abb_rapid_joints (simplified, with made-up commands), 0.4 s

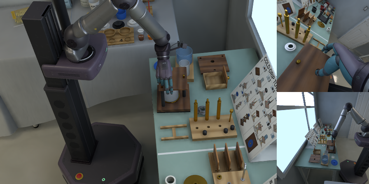R joints 5 49 26 111 104 -59 -22, 479 3 160, 5 1 -100, 16 -99 0, 78, tips 15 0 124, 24 93 125, 6 93 125, -10 41 65, -22 39 59. Torso joints 784. Base. Camera 726 -1293 1490, -21 66 -72, 97 20 -10
MoveAbsJ [5.2,48.6,25.8,111.2,104.3,-58.7,-22.5], v10, fine, tool0;
g_MoveTo 78.4;
Set_thumb [14.5,-0.1,124.0];
Set_index [23.6,93.2,125.4];
Set_middle [6.4,93.5,125.2];
Set_ring [-10.3,41.0,65.2];
Set_little [-21.6,39.3,58.8];
Set_torso [783.7];
Set_base [0.0,0.0,0.0];

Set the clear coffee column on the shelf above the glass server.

MoveAbsJ [5.1,45.2,28.1,111.1,107.5,-60.9,-26.0], v60, fine, tool0;
g_MoveTo 75.4;
Set_thumb [15.5,3.9,125.0];
Set_index [23.6,92.2,125.4];
Set_middle [6.4,92.5,125.2];
Set_ring [-10.3,40.0,65.7];
Set_little [-21.4,39.4,58.6];
